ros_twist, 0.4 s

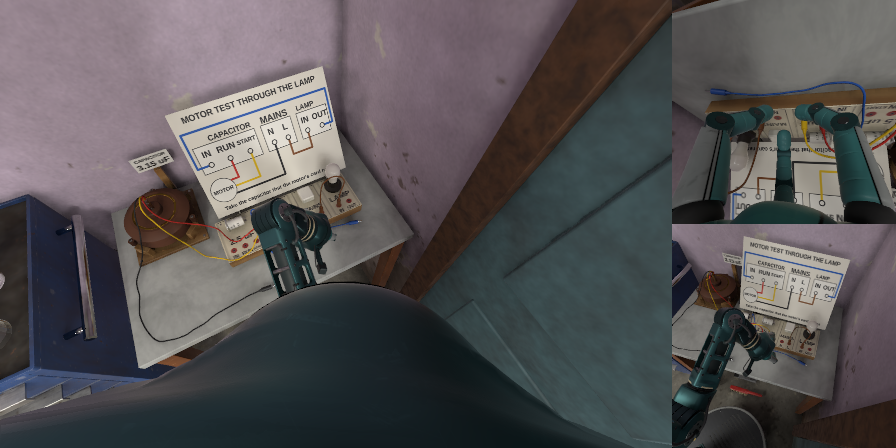R 470 101 94, 42 10 -90, 10 98 15, 31, tips 0 -24 152, 21 12 153, -20 12 152. Camera 96 5 818, 49 4 -87, 8 -100 0

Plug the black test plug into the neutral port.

twist: {linear: {x: -0.139, y: 0.128, z: -0.051}, angular: {x: -1.06, y: 0.08, z: 0.86}}
gripper: {position: 0.031}
thumb: {thumb_x: 0.000, thumb_y: 0.000, thumb_z: 0.000}
index: {index_x: 0.000, index_y: 0.000, index_z: 0.000}
middle: {middle_x: 0.000, middle_y: 0.000, middle_z: 0.000}
